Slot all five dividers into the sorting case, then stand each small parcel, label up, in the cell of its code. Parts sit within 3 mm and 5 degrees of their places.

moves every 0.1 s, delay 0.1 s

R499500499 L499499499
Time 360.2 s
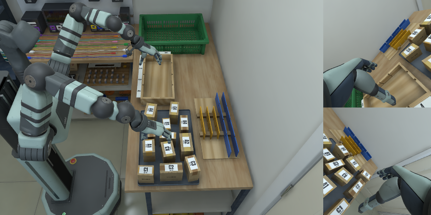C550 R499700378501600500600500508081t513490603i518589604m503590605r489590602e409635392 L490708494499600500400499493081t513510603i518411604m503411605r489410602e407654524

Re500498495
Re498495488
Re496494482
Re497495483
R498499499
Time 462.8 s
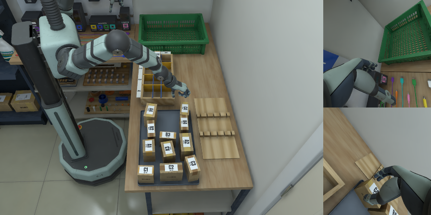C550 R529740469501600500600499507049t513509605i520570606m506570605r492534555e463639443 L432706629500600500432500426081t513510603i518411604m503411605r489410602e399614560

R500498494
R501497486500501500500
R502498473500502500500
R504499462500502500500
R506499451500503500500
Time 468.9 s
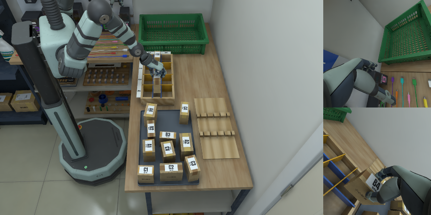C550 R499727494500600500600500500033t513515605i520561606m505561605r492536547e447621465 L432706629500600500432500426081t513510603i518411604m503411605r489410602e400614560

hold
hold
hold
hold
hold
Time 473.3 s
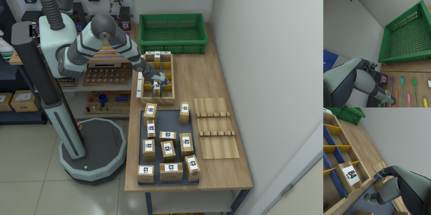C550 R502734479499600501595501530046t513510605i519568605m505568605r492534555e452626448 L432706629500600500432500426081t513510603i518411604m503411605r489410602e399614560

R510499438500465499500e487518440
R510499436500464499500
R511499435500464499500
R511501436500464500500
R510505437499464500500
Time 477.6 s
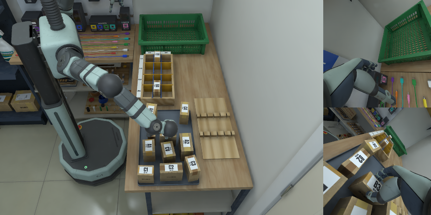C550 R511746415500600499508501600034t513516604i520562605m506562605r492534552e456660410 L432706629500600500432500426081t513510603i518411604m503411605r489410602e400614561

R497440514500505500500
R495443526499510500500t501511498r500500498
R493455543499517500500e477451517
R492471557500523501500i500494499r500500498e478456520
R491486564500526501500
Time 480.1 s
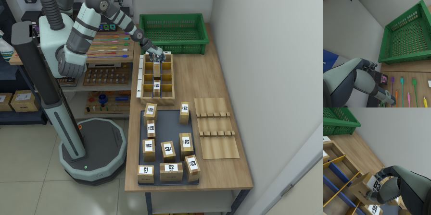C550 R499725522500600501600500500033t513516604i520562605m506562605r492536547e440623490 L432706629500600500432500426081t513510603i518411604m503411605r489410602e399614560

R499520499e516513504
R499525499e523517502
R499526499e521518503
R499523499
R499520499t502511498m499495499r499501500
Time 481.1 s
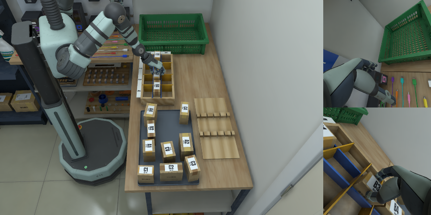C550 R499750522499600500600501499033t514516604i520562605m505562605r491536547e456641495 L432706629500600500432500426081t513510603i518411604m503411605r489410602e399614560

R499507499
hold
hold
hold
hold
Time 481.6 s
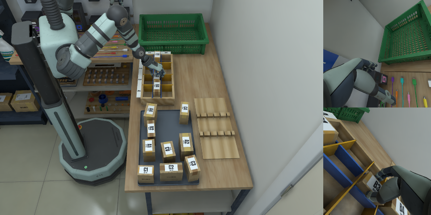C550 R499752522499600500600501499033t514516604i520562605m505562605r491536547e457643496 L432706629500600500432500426081t513510603i518411604m503411605r489410602e399614560

R499499499
R499498499
R499497499
R500497499500499499500
R500499499500498499500t500511498
R500501499500498499500
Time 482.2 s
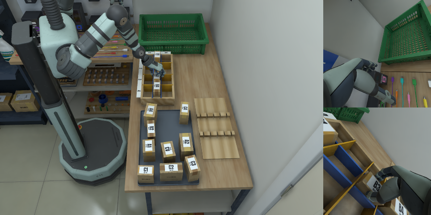C550 R499752522499600500600501499033t514516604i520562605m505562605r491536547e457642496 L432706629500600500432500426081t513510603i518411604m503411605r489410602e399614560

R500502499
hold
R499500499
hold
hold
hold
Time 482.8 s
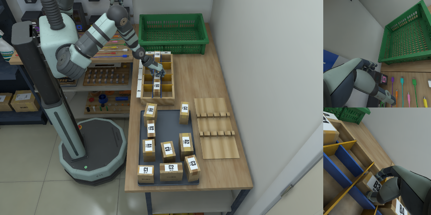C550 R499752522500600500600500501033t513516604i520562605m505562605r491536547e457643496 L432706629500600500432500426081t513510603i518411604m503411605r489410602e399614560

hold
R499500498
R499501497
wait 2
Rt500508498i499496499m500496499
Rt500503500i500499500m500499500
Rt500499500i500501500m500501500
hold
Rt500499500i500501500m500501500
Rt500499500i500501500m500501500
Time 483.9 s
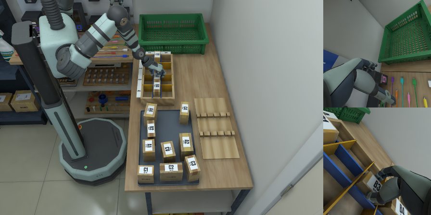C550 R499753521500600500600500501037t513514604i520564605m505564605r491536547e457643496 L432706629500600500432500426081t513510603i518411604m503411605r489410602e399614560

Rt500497500i500503500m500503500
Rt500495500i500506500m500506500r500499502
Rm500505500r501498505
Rr501498505
Rr500498505
Rt499499500r500499504
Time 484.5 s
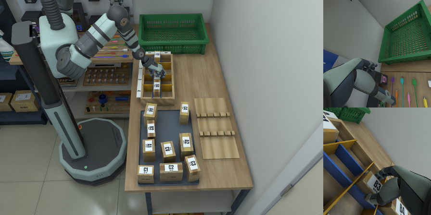C550 R499753521500600500600500501048t513509604i520569605m505569605r492534552e457643496 L432706629500600500432500426081t513510603i518411604m503411605r489410602e399614560

R500498499
R500492499r500500502
R499484497
R498471489
R498461479
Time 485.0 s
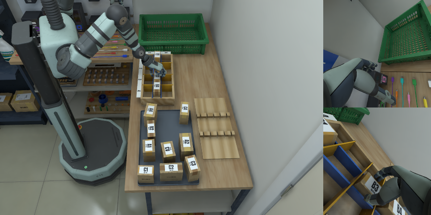C550 R499749521500600500600500501048t512509604i520570605m505569605r491534555e455638493 L432706629500600500432500426081t513510603i518411604m503411605r489410602e399614560

R497461463500499500500
R496471449
R495484440500499500500
R495494437500499500500
R495499438500498501500
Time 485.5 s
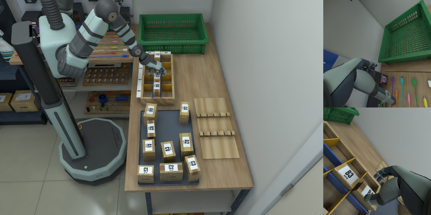C550 R498734498501600500600499502048t512509604i520570605m505569605r491534555e451624470 L432706629500600500432500426081t513510603i518411604m503411605r489410602e399614560

R495499438
R495499437500499500500
R495499436
R494499437499499500500
R494500438499498500500
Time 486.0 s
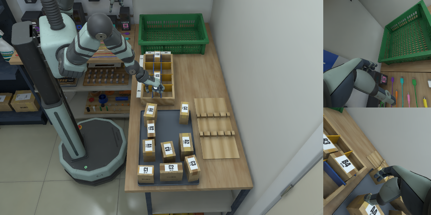C550 R496734465500600500600500504048t512509604i520570605m505569605r491534555e446625434 L432706629500600500432500426081t513510603i518411604m503411605r489410602e399614560

R494503439e470508452
R494508439500499500500e480502478
R495518442500499500500e500504495
R496527448e517512498
R497527461e522516499
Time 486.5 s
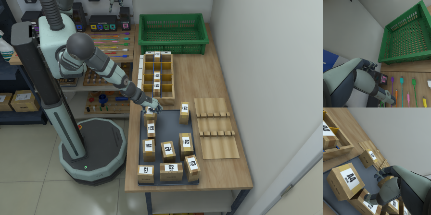C550 R493739434500600500600500507048t512509604i520570605m505569605r491534555e440629421 L432706629500600500432500426081t513510603i518411604m503411605r489410602e400614560

R498520475e518514499
R498510489e511508500
hold
hold
hold
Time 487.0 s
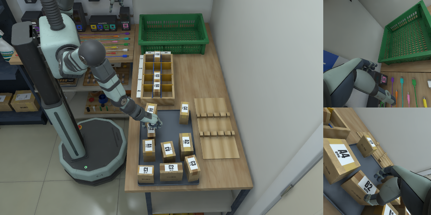C550 R493747424500600500600500507048t512509604i520570605m505569605r491534555e445633420 L432706629500600500432500426081t513510603i518411604m503411605r489410602e400614560

hold
hold
R499499501500499500500
hold
R499498501
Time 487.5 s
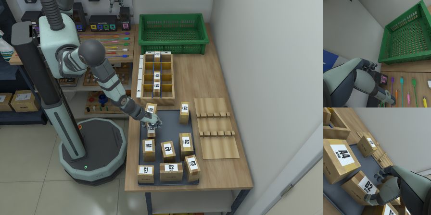C550 R493747425500600500600500508048t512509604i520570605m505569605r491534555e445633420 L432706629500600500432500426081t513510603i518411604m503411605r489410602e400614560

hold
hold
hold
R499503501
R498508500e510506503
R498513500e516510506
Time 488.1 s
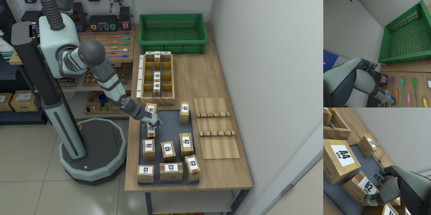C550 R493747425500600500600500508048t512509604i520570605m505569605r491534555e446634421 L432706629500600500432500426081t513510603i518411604m503411605r489410602e400614560

R498515500
R499514501
R499510500
R498505500
hold
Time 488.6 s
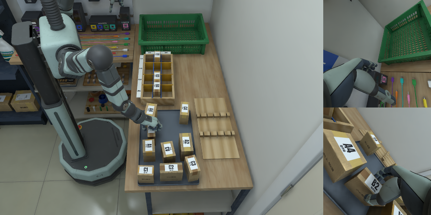C550 R493754425500600500600500508048t512509604i520570605m505569605r491534555e451639420 L432706629500600500432500426081t513510603i518411604m503411605r489410602e399614560

hold
R499499501
hold
Rt500504500i500496500m500497500
Rt500505500i500495500m500495500
Rt500505500i500495500
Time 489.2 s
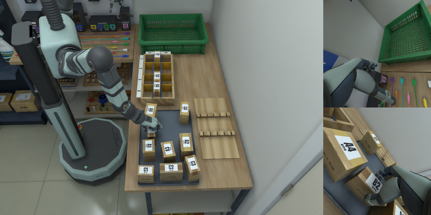C550 R493754425500600500600500508043t512511604i520567605m505567605r491534555e451640420 L432706629500600500432500426081t513510603i518411604m503411605r489410602e399614560

Rt500505500i500495500m500495500
Rt500504500i500495500m500495500
Rt500504500i500495500m500495500
Rt500501500i499500500m501500500
Rt501506499i499499499m500499499r500500499
Rt501511498i499497499m500497499r500500497
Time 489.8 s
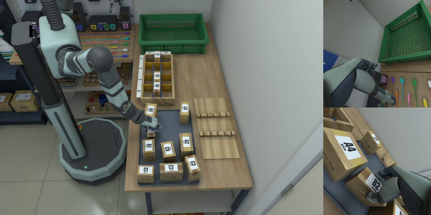C550 R493754425500600500600500508036t512514605i520562605m505562605r491534555e451640420 L432706629500600500432500426081t513510603i518411604m503411605r489410602e399614560

Rt501512498i500495499m500495499
R499495500i500494499m500494498
R499487500i500493499r500500498
R499473501r500500498
R498457501t500511498r500500498e490465535
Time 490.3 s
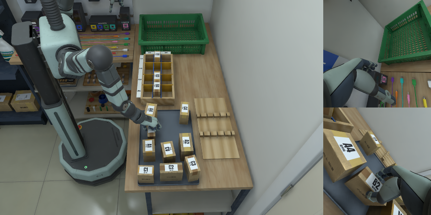C550 R493752425500600500600500508034t513516604i520562605m506562605r491534552e450638421 L432706629500600500432500426081t513510603i518411604m503411605r489410602e399614560

R498445500499501500500e491459554
R499441501m499495499r500500498e490464562
R500448502e490475554
R500461502e494486541
R502477509t501511498r500501498e502495536
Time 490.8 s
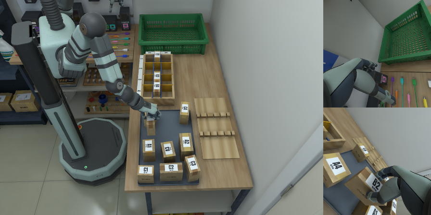C550 R493727425500600499600500507033t512516604i520562605m505562605r491534549e444620445 L432706629500600500432500426081t513510603i518411604m503411605r489410602e400614560

R506491521e507501535
R510498537e506503540
R513499552500501500500
R513499561r500501499
R512499565500501500500e491506557
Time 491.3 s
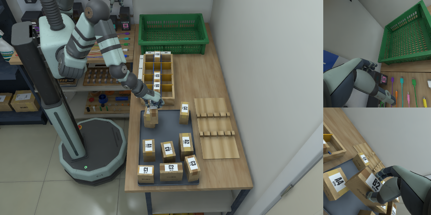C550 R497721439500600500600500507033t512516604i520562605m505562605r491535547e445620466 L432706629500600500432500426081t513510603i518411604m503411605r489410602e400614560

R511500566e485507553
R510500565501502500500e480503539
R508499564e478498523
R507498565500501499500e481496512
R504499565500501499500e488497506
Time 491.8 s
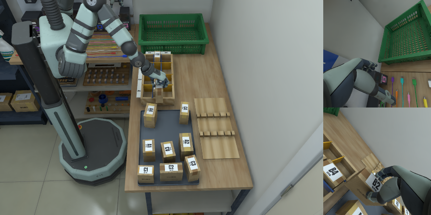C550 R503722474499600500600501505033t512516604i520562605m505562605r491536547e437621489 L432706629500600500432500426081t513510603i518411604m503411605r489410602e399614560

R502499566e496499503
R500499567e503501501
R498499567500501500500e509505501
R496500567e514509503
R493499567501501500500e518514507
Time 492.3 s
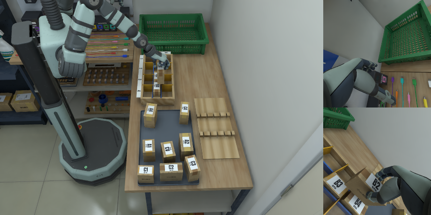C550 R504722508499600500600501503033t512516604i520562605m505562605r491536547e435621491 L432706629500600500432500426081t513510603i518411604m503411605r489410602e400614560

R491501564501501499500e519518511
R489504559e519523517
R489509548500501500500e517524518
R492513532e516523516
R495512517e512517510
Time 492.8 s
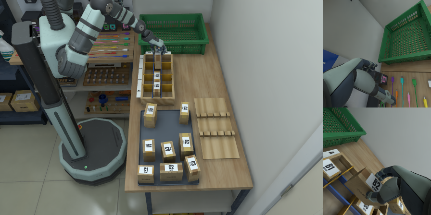C550 R500724540499600501600501501033t512516604i520562605m505562605r491536547e443630497 L432706629500600500432500426081t513510603i518411604m503411605r489410602e399614560

R498506506
R499501499
hold
hold
hold
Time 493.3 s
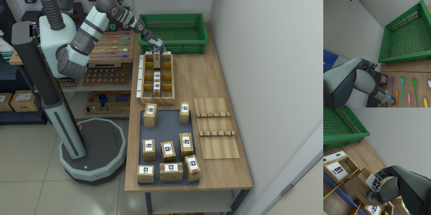C550 R499727545499600501600501500033t512516604i520562605m505562605r491536547e446634500 L432706629500600500432500426081t513510603i518411604m503411605r489410602e399614560

hold
R500499497
hold
hold
hold
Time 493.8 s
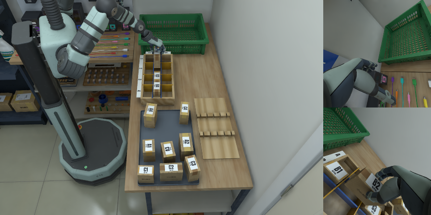C550 R499727545499600501600501500033t512516604i520562605m505562605r491536547e446634499 L432706629500600500432500426081t513510603i518411604m503411605r489410602e399614560

hold
R499504499500501500500
R499511500e509511502
R499518500e515516502
R500522499e515518503
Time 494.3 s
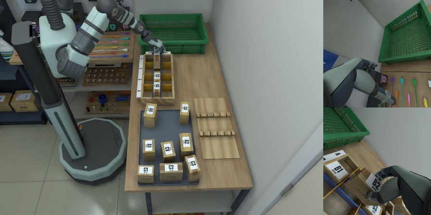C550 R499729545499600500600501499033t512516604i520562605m505562605r491536547e447636500 L432706629500600500432500426081t513510603i518411604m503411605r489410602e399614560

R500522499e514518503
R499520499e514518502
R498519499e512517502
R499521498e513519501
R499524499e514523501
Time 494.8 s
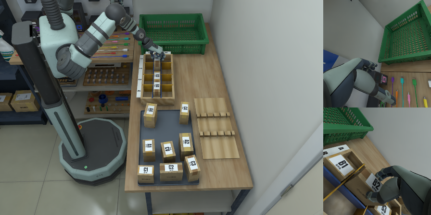C550 R499742545499600500600501499033t512516604i520562605m505562605r491536547e456646501 L432706629500600500432500426081t513510603i518411604m503411605r489410602e399614560

R500526499e515526501
R499522499501500500500e512522500
R499515499e509516499
hold
R499501498
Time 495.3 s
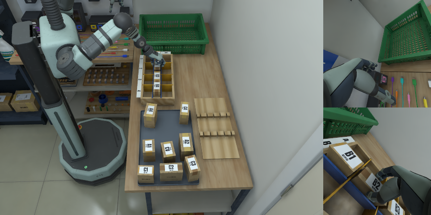C550 R499753545499600501600501499033t512516604i520562605m505562605r491536547e461655501 L432706629500600500432500426081t513510603i518411604m503411605r489410602e399614560

hold
hold
Rt501508499i499496500m500496499r500501500
Rt500503500i500499500m500499500r500501500
Rt500499500i500501500m500501500r500499500
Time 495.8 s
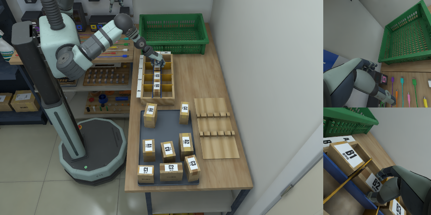C550 R499753545499600501600501499035t512515604i520562605m505562605r491536547e461655501 L432706629500600500432500426081t513510603i518411604m503411605r489410602e399614560

Rr500499500
Ri500501500m500501500
Rt500499500i500501500m500501500
Rt500498500i500503500m500503500
Ri500502500
hold
Ri500501500r500499504
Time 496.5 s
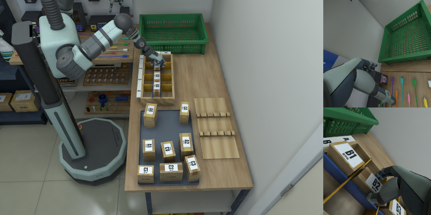C550 R499753545499600501600501499041t512512604i520565605m505566605r491535547e461655501 L432706629500600500432500426081t513510603i518411604m503411605r489410602e399614560

R499499499
R499495499r500499505
R499490499r500499505
R500483499r500500505
R499479499
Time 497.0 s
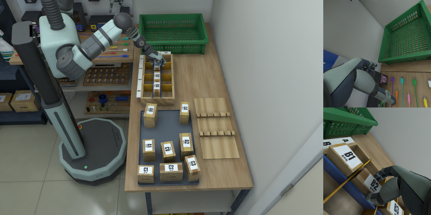C550 R499749545499600501600501499042t512512604i520566605m505566605r492533554e460653500 L432706629500600500432500426081t513510603i518411604m503411605r489410602e399614560

R499480499
R499486498
hold
R500498499
hold
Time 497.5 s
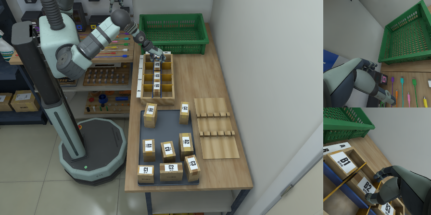C550 R499744545499600501600501499042t512512604i520566605m505566605r491534555e459649498 L432706629500600500432500426081t513510603i518411604m503411605r489410602e399614560

R499499499
R499498497500501500500t501498500i500502500m500502500
R499495491500504499500t501495500i500506500m500505500
R498492481500510499500t500492500i500509500m500508500
R497493463500518500500t500489500i500511500m500511500
R496497447500526500500t500488500i500511500m500511500
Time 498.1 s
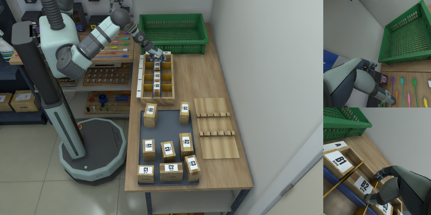C550 R499742541500600501600500493050t513508604i520571605m505571605r491534555e459647497 L432706629500600500432500426081t513510603i518411604m503411605r489410602e399614560

R496499436500532500500t500488500i499510500m500512500
R495499433500534500500
R495499430500535500500i500504500e506493480
R495500430499536500500e502490481
R495499431499536500500e503491479
